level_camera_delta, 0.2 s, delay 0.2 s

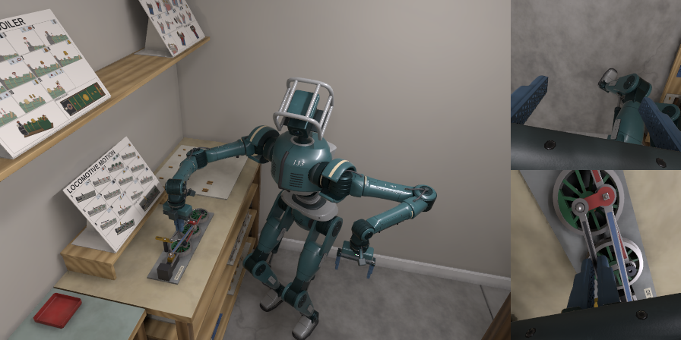R -289 1019 1136, 0 100 0, 93 0 -38, 6. L 404 1074 973, 0 100 0, -94 0 34, 110. Base. Camera 1107, 1 54 84, 100 -2 0

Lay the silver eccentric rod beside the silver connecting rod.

R500502500501500500515 L500500500 B500500500
